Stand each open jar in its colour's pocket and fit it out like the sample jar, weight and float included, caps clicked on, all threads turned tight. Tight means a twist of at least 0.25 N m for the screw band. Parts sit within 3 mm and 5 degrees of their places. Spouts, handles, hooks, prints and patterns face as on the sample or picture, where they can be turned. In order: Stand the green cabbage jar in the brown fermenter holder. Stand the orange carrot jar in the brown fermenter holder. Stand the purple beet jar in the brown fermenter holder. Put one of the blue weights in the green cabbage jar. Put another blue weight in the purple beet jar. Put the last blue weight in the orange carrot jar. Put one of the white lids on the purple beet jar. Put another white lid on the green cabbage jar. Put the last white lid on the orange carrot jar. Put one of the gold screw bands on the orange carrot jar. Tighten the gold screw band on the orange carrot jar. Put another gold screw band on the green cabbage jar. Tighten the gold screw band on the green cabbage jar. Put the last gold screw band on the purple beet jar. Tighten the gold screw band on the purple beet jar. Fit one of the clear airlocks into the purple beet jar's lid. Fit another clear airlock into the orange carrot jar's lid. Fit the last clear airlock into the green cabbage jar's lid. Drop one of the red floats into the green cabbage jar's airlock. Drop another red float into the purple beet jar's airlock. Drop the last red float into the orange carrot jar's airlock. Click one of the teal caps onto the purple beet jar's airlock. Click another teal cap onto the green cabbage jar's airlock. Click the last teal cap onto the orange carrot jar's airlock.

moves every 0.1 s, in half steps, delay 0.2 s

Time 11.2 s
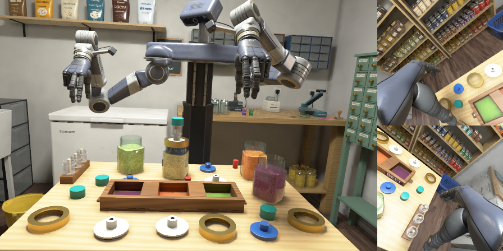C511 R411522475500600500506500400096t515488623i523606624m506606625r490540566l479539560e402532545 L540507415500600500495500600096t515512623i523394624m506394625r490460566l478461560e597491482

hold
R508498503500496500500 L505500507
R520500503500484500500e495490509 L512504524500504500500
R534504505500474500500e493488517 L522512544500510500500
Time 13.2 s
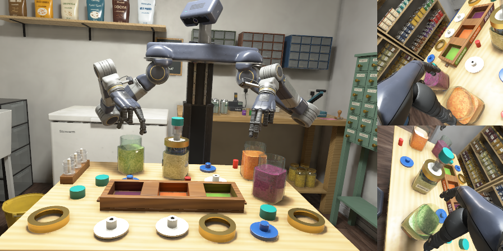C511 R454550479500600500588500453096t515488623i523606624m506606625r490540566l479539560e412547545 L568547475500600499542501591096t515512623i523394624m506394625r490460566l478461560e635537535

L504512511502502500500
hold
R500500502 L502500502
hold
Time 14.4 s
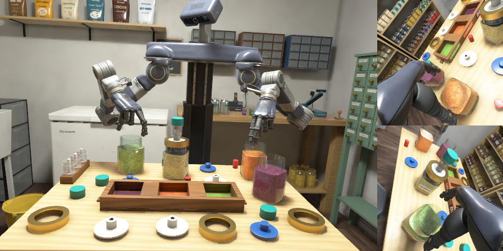C511 R453550479500600500589500455096t515488623i523606624m506606625r490540566l479539560e412547544 L569551477500600500545500589096t515512623i523394624m506394625r490460566l478461560e634540541

R502508502t500505501i500492501m500495500
R502522502
R500534502t500508501m500495500
R500540502i501496500m500495500
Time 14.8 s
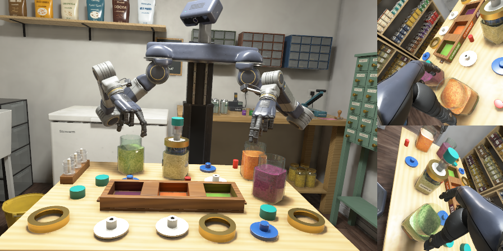C511 R454553479500600500589500455093t515492624i523598626m506602625r490540566l479539560e414549546 L569551477500600500545500589096t515512623i523394624m506394625r490460566l478461560e634540541

R500534502t500505500i501495500m500495500
R502524502t500505500i500495500m500495500
R500514502t500505500i500495500m500495500
R500506502t500505500i500495500m500495500
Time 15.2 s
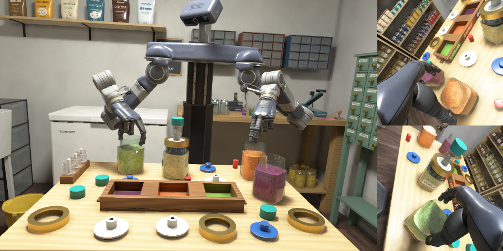C511 R454560479500600500589500455080t515499624i524593625m506596625r490540566l479539560e418553549 L569551477500600500545500589096t515512623i523394624m506394625r490460566l478461560e634540541

Rt500499500i500495500m500495500
Rt500499500i500501500m500495500
Ri500501500m500495500
Rt501517501i499492501m500493500r500500499l500500499
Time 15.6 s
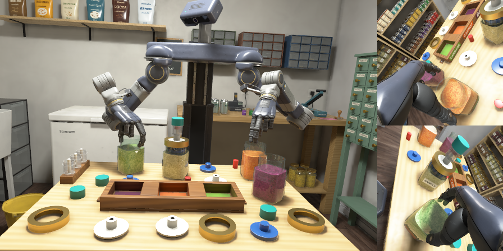C511 R454561479500600500589500455076t515499624i524591625m506591625r490540566l479539560e419554549 L569551477500600500545500589096t515512623i523394624m506394625r490460566l478461560e634540541

Rt503543495i498478499m500481497r500500497l500500497
Rt505564481i498466495m500469492
Rt506567477i498463494m500466491r500500497l501500497
Rt507566476i497463493m499465490r500500497
Rm499465490r500500497l501500498
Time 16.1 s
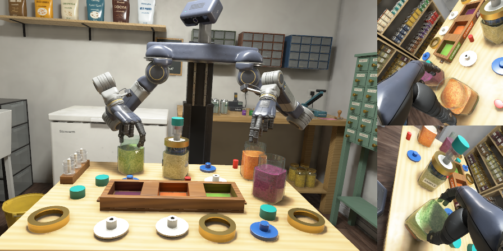C511 R453561479500600500589500455070t514504625i524589626m506590625r490540564l479539557e419554549 L569551477500600500545500589096t515512623i523394624m506394625r490460566l478461560e634540541

Rr500500497l500500498
Rr500500497l500500498
hold
Rr500501498l500501498
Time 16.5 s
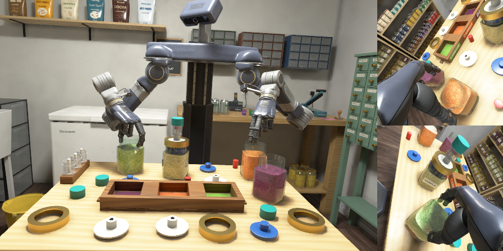C511 R453561479500600500589500455070t513504625i524589625m505589625r491540560l479539555e419554549 L569551477500600500545500589096t515512623i523394624m506394625r490460566l478461560e634540541

R504492503
R506480503
R507464495498502500500t509566475r499501499l500501499
R510452485498506500500e470470469
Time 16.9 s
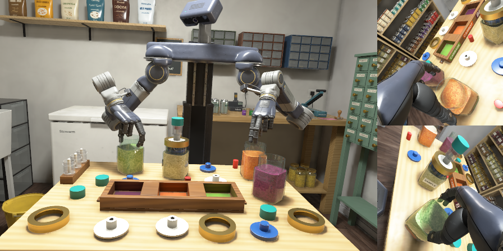C511 R453560479500600501589500455070t514504625i524589625m506589625r491541558l479540552e418553549 L569551477500600500545500589096t515512623i523394624m506394625r490460566l478461560e634540541

R520446465498512500500e465464450
R533448440500516500500r500501499l500501499e469460424
R546458424500520500500e481460414
R551468419498520500500e493462416
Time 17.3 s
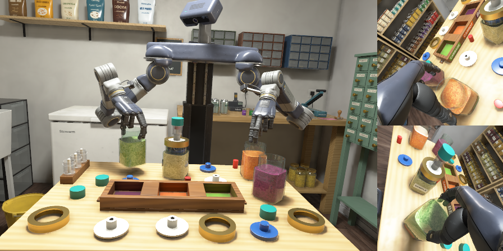C511 R459549469500600500584500446070t516504625i524589625m506589625r490542557l478542551e412546538 L569550477500600500545500589096t515512623i523394624m506394625r490460566l478461560e634540541

R556474422498520500500e501466417
R560478424498520500500e511468417
R563480429498520500500e518470420
R569484432498520500500e526470421
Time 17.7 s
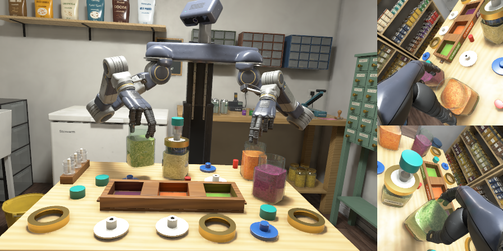C511 R470545453500600501576500436070t516504625i524589625m506589625r490542556l478542551e412538519 L569551477500600500545500589096t515512623i523394624m506394625r490460566l478461560e634540541

R576488439498518500500t505566475r500501499e534472424
R579490443498518502500e539474427
R583490450498520502500e547474428
R588492457498520500500e553476433
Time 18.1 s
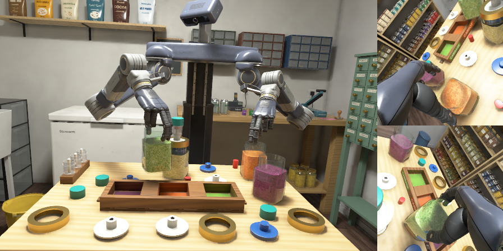C511 R486544438500600500567500425070t515504625i524589625m506589625r490543556l478542551e419532502 L569551477500600500545500589096t515512623i523394624m506394625r490460566l478461560e634540541

R591494463498520500500e558478440 L499498504
R592496469498520500500e563478443
R595500476498520500500e569478448
R596502482498520500500e574480453
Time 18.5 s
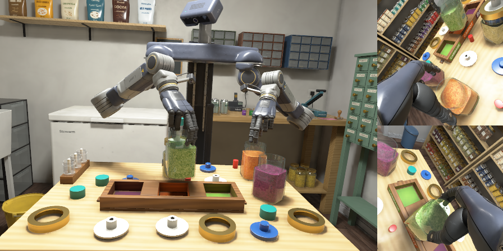C511 R509544429500600500553500415070t514504625i524589625m506589625r490543556l478542551e432527488 L569551477500600500545500589096t515512623i523394624m506394625r490460566l478461560e634540541

R587502487498518500500e573482461
R574504491500516500500e565488471
R557506495498512500500e551492482
R539508498498508500500e536496489
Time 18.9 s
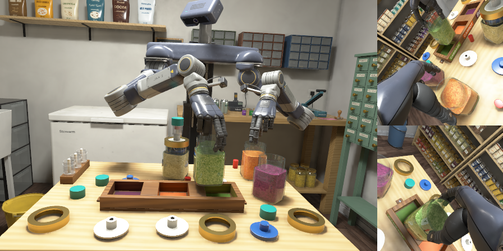C511 R526546426500600501543501409070t514504625i524589625m506589625r490543556l478542551e447523479 L569551477500600500545500589096t515512623i523394624m506394625r490460566l478461560e634540541

R520506501e519500495
R506500503500502500500e506502499
Re502498498
hold
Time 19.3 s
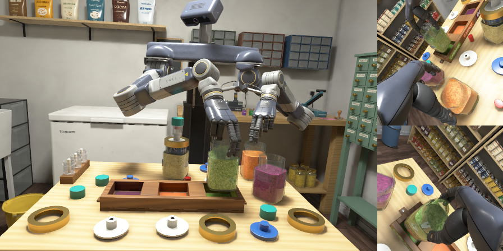C511 R532548425500600500539500408070t514504625i524589625m506589625r490543556l478542551e453523478 L569551477500600500545500589096t515512623i523394624m506394625r490460566l478461560e634540541

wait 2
R498492502
R495492503
R495492503
hold
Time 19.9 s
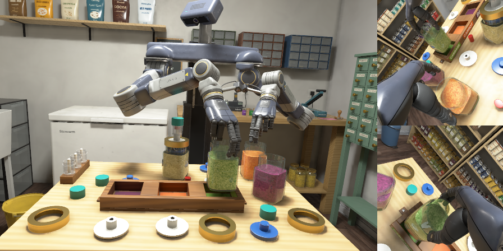C511 R532548425500600500539500408070t514504625i524589625m506589625r490543556l478542551e452523478 L569551477500600500545500589096t515512623i523394624m506394625r490460566l478461560e634540541

hold
R498502502
R498514502498502500500
R498524502
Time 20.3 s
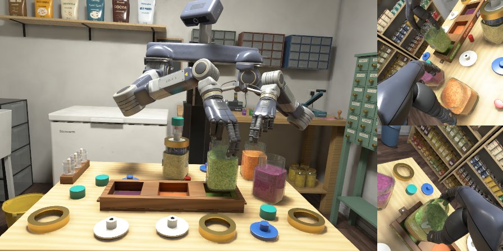C511 R531548425500600500539500408070t514504625i524589625m506589625r490543556l478542551e452523478 L569551477500600500545500589096t515512623i523394624m506394625r490460566l478461560e634540541

R498528502
R497530504
R497530504
R499520504
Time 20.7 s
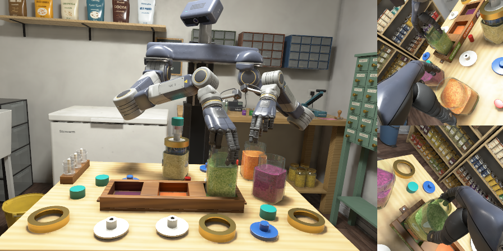C511 R531556425500600500538500407070t514504625i524589625m506589625r490543556l478542551e452528480 L569551477500600500545500589096t515512623i523394624m506394625r490460566l478461560e634540541

R498508502
R498500502
hold
hold
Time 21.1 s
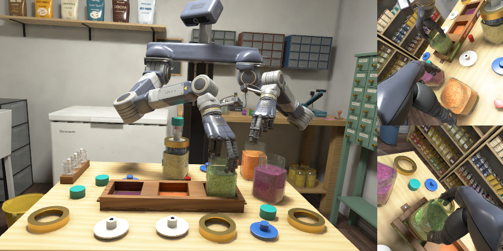C511 R531559425500600499538499407070t514504625i524589625m506589625r490543556l478542551e452530481 L569551477500600500545500589096t515512623i523394624m506394625r490460566l478461560e634540541

R497500504t505553487i498471497m500473494 L496514501500502500500t500496501i500507501m500504500
R497498504t501519499i499490500m500491499 L496528501t500495501i500508501m500505500
Rt500499500i500501500m500501500 L496536501i501507501m500505500
Rt500498500i500502500m500501500 L498538502t500493500i501505500m500505500
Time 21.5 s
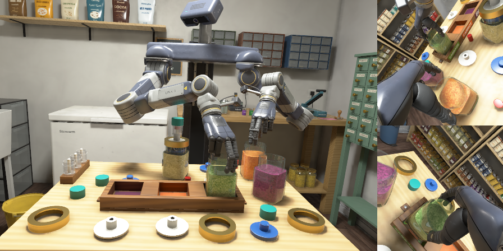C511 R531559425500600499538499407071t514504625i524590626m506590625r490543556l478542551e452530481 L569554477500600500545500589095t515509624i523401625m506397625r490460566l478461560e633542543

R498494502t500497500i500502500m500502500 L498530502t500494500i500505500m500505500
R498490502t500496500i500503500m500503500e499486494 L498520502t500494500i500504500m500505500
R499478504t500489500i500511500m500512500r500498504l501498502e501482492 L498510502t500494500i500504500m500505500
R498466502t501487499i499510500m500513500r500499503l501497504 Lt500494500i500505500m500505500
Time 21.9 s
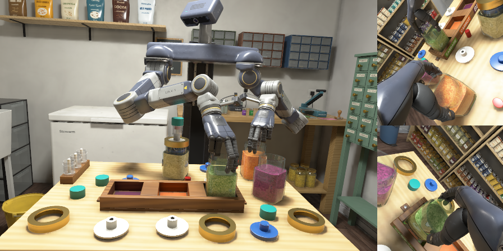C511 R531558425500600499538500407081t514498624i524595626m506594625r490543556l478542551e451528480 L568561477500600500546500589080t515501624i524408626m506404625r490460566l478461560e630546548

R500458502i500508498r500498507l500499504 Lt500499500m500505500
R496454499t501497499i500503499r500499504l500499503 Li500499500m500505500
R479440491500506500500t500499500m501501500 Lm500505500
R463428480500512500500r500500502l500500502 Lm501505500
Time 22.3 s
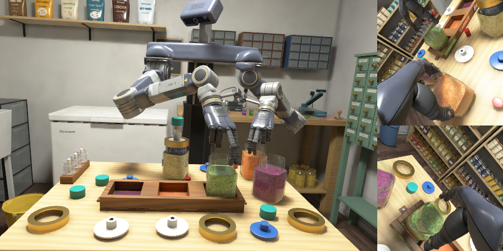C511 R530548424500600499537500407096t515488623i524606624m506606625r490540562l478539556e452524479 L568561477500600500545500589076t516501624i524409625m506410625r490460566l478461560e630546548

R452424472500514500500l500500502e488454488 Lt500485501i499506500m500505500r500500499l500500499
R446426470500514500500r500500502e485452490 Lt501458495i499520499m500517497r500500497l501500498
R444426469500514500500r500500502l500500502e485458494 Lt504436482i498531496m499529492l501500497
R444430469500514500500e489458494 Lt506431476i498534495m499533490r500500497
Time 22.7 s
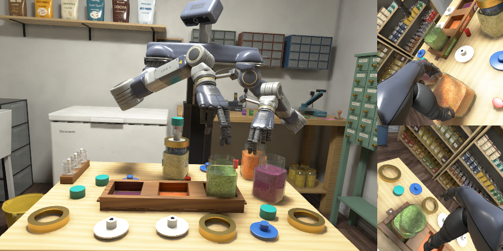C511 R521534419500600499529499404096t515487623i524606624m507606626r490540564l478539558e449515476 L568561477500600500545500589072t516498624i524411625m506412625r490460565l479461559e630546548

R442432469500516500500l501500501e491456495 Lt507432475i497536494m500535490r500500497l501500497
R440432467500516500500r500500501l501500501e490456497 Lr500500497
R442432467500514500500e492452497 Lt507432474r500500497l501499498
R442434467500514500500 Lr500500497l500500498
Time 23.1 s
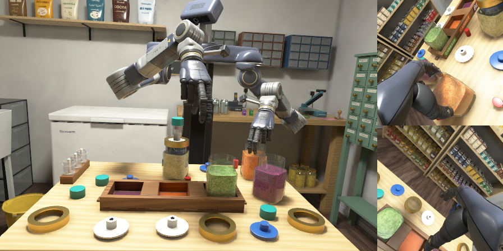C511 R507517410500600500516500401096t515487623i524606624m507606626r490540566l479539559e447506475 L569561477500600500545500589070t514497624i525412626m507412625r490460561l479461555e630546548

R446442471500512500500
R453454475498510500500 Lt509432474r500499497l500500498
R463470480498508500500
R474484488500506500500
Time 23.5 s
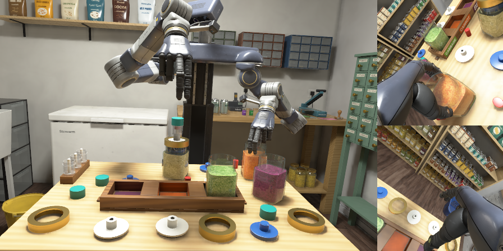C511 R497505404500600500507500400096t515487623i524606624m507606626r490540566l479539560e446497475 L569561477500600500545500589070t513497624i525412626m507412625r490459558l479461553e630546548

R485494494 Lt510432474r499499499l500499499
hold
hold
R499498504 Lt510432474r500498499l500499499
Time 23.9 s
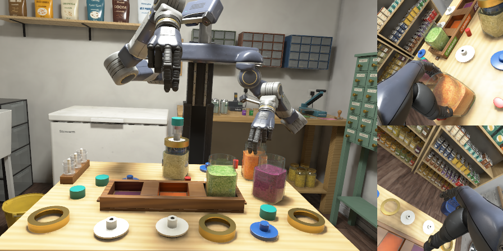C511 R494504402500600500506500400096t515487623i524606624m507606626r490540566l479539560e445495475 L569561477500600500545500589070t514497624i525412626m507412625r490458557l478459552e630546548

R495498503 L495498505
R479498503 L495488505
R459500502 L493476503
R445500500 L483462495
R441498499 L467452489i495537493
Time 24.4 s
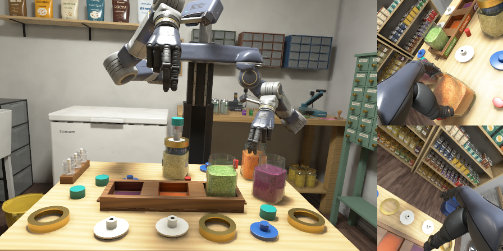C511 R491504402500600500506500400096t515487623i524606624m507606626r490540566l479539560e443496476 L568560477500600500546500589070t517497625i525411626m507412625r490457556l478459551e631546547

R451498501 L448438482e505454389
R465498501 L433430474e492440365
R482498501 L424430468e473436360
L422434466e459436372
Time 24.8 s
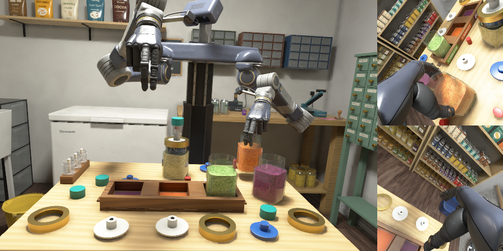C511 R480504402500600500506500400096t515487623i524606624m507606626r490540566l479539560e438497478 L560549474500600500545500589070t518497625i524411626m506412625r490457556l478459551e631537524

L423436464e448434387
L423438462e440438402
L423440458e436444417
L422444454e432444429
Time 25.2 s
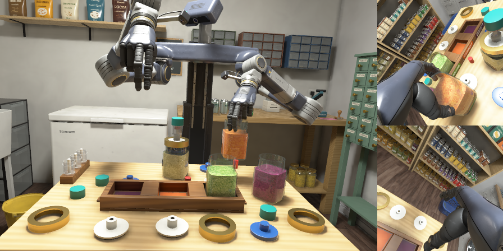C511 R479504401500600500506500400096t515487623i524606624m507606626r490540566l479539560e437497478 L541534464500600500545500589070t518497625i524411625m506412625r490457556l478459551e620523499

L425450450e432448441
L425454446498502500500e431454451
L428460440e427456459
L429466437t504433474i497537493e430462467
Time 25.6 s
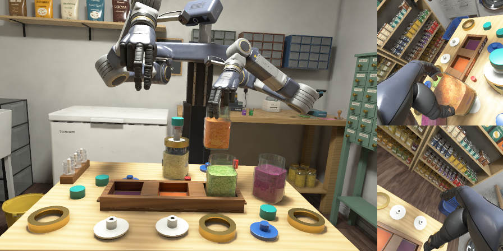C511 R479504401500600500506500400096t515487623i524606624m507606626r490540566l479539560e437497478 L526525454500600501546499589070t518497625i524411625m506412625r490457556l478459551e604511485

L431478433e433472476
L434492429e430476479
Re500498500 L440518428e437494486
L448540431e443506491
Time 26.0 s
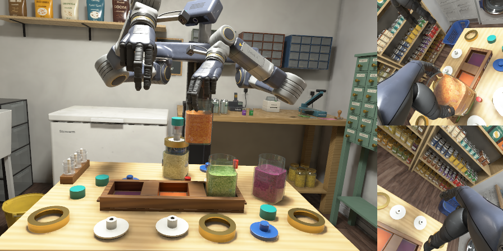C511 R479504401500600500506500400096t515487623i524606624m507606626r490540566l479539560e437497478 L508520437501600500546499589070t517497625i524411626m506412625r490457556l478459551e588504479

L462562446e462522498
L473580462e475536502
R503498505 L487580478e485540504
L498570490e497536506
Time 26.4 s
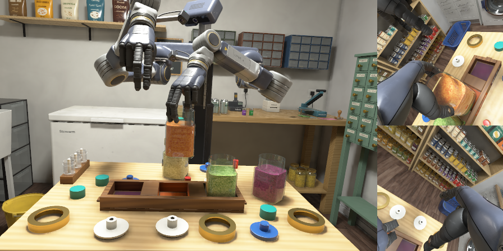C511 R479504401500600500506500400096t515487623i524606624m507606626r490540566l479539560e437497479 L498534424500600500546499589070t517497625i524411626m506412625r490457556l478459551e578508478

L500552498
L502534502
L503514505
L504500503
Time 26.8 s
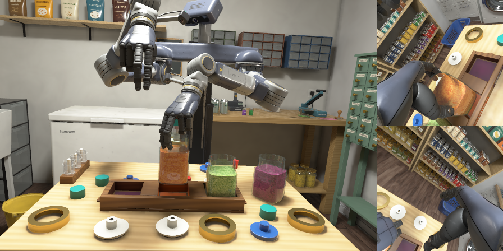C511 R479504401500600500506500400096t515487623i524606624m507606626r490540566l479539560e437497479 L497546422500600500546500589070t516497625i524411626m506412625r490457556l478459551e578514480

hold
hold
hold
hold
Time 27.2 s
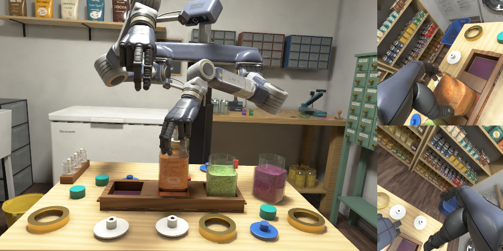C511 R479504401500600500506500400096t515487623i524606624m507606626r490540566l479539560e437497479 L497548422500600500546500589070t516497625i524411626m506412626r490457556l478459551e578515480

R503498505 L501492504
R505498505 L503492505
hold
L503492505
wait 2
L504502501500498500500
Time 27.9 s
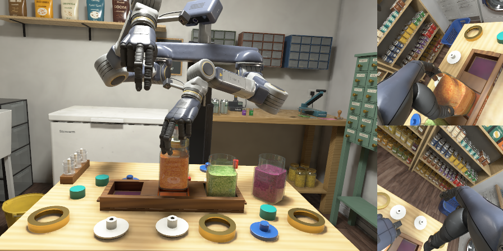C511 R479504401500600500506500400096t515487623i524606624m507606626r490540566l479539560e437497479 L497548423500600500546500589070t516497625i524411626m506412626r490457556l478459551e579515480

L504514499
L504524501500498500500
L502528502
L501530504
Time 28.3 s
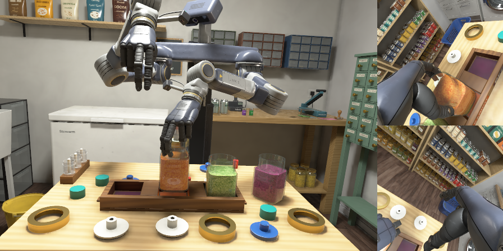C511 R479504401500600500506500400096t515487623i524606624m507606626r490540566l479539560e437497479 L497551422500600500545500589070t516497625i524411626m506412626r490457556l478459551e579517480

R503496505 L501530504
L504518503
L504508503
hold
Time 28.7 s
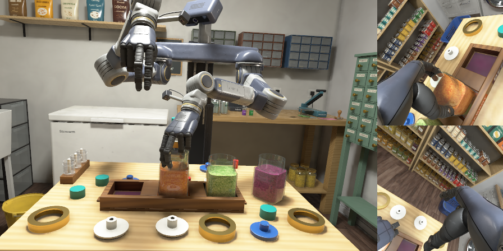C511 R479504401500600500506500400096t515487623i524606624m507606626r490540566l479539560e437497479 L497558422501600500545500589070t516497625i524411626m506412626r490457556l478459551e579521482

L501498504
hold
hold
L502500502t501462495i498519499m500518497
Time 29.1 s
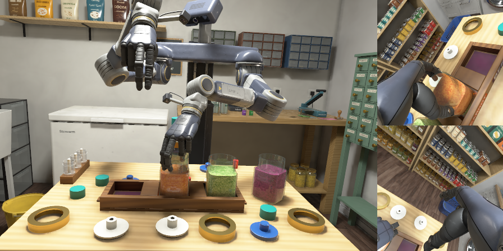C511 R479504402500600500506500400096t515487623i524606624m507606626r490540566l479539560e437497479 L498559422500600500545500589070t516497625i524411626m506412625r490457556l478459551e579521482

Lt501500500i500500501m500501500
L500498502t500501500i500499500m500499500
Lt500502500i500497500m500498500
L502496500t500501500i500496500m500496500
L502490500t500505500i500492500m500492500r500501502l500501501e501488496
L502478502t499510499i500489499m500489500r500500504l501502505
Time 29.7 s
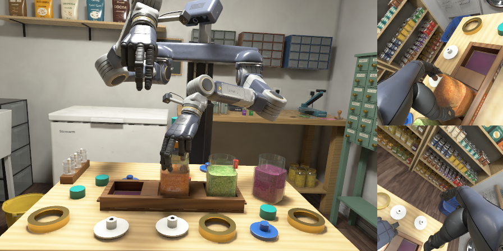C511 R479504402500600500506500400096t515487623i524606624m507606626r490540566l479539560e437497479 L497559422500600500545500589078t516502624i524409626m506410626r490457556l478459551e579521482

L502466502t499508499i499493499r500501504l500501504
L501460504t499503500i499497500r500503504l500501503
L508456503t500498500r500503504l500501504
L539452496t500498501r500501505
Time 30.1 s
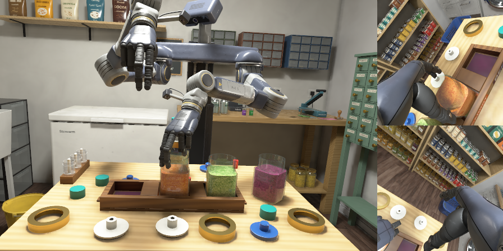C511 R479504402500600500506500400096t515487623i524606624m507606626r490540566l479539560e437497479 L497554422500600500545500589096t515511623i524398625m506399626r490458560l478460555e579517480

L574450489l501500503
L593454486r500500502e564486508
R509500507 L599460485r500500501l501500501e565484510
R535508526500494500500 L599462487
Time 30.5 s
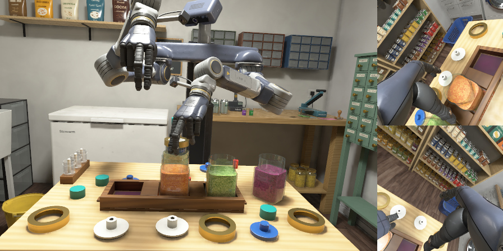C511 R479504402500600500506500400096t515487623i524606624m507606626r490540566l479539560e437497479 L511542420500600500545500589096t515509624i524398626m506398626r490460565l479461559e588514481

R562518546500486500500 L597464486
R576526556500482500500 L597464485
R578532556500484500500e513526496 L599466485e550486518
R581536553500484500500e517522495 L597468486
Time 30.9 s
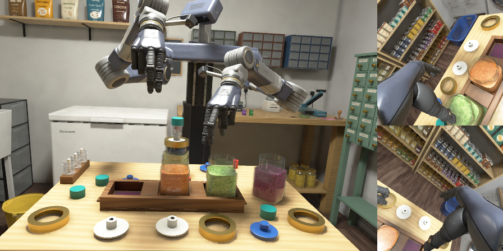C511 R491508409500600500514500401096t515487623i524606624m507606626r490540566l479539560e438502478 L532534416500600500545500589096t515509624i524398626m506398626r490460566l479461559e601513485

R582538549500482500500 L597468485
R580538545500482500500 L599470485
R580538543500484500500 L599470485
R581540541500484500500 L597472485
